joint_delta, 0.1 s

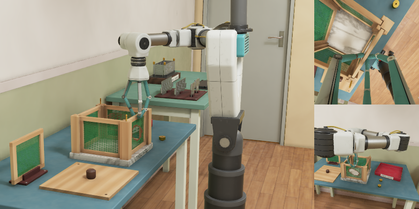R joints 86 65 -86 122 -94 90 61, 391 -223 928, 0 0 -100, -100 7 0, 5, tips 0 -14 198, 4 5 197, -4 5 197. Torso joints 355. Base. Camera -210 1549 1407, 28 -93 -22, -96 -29 2

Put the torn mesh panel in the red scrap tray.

R508500506502510510501524t500529487i476481486m524481485 B500500500
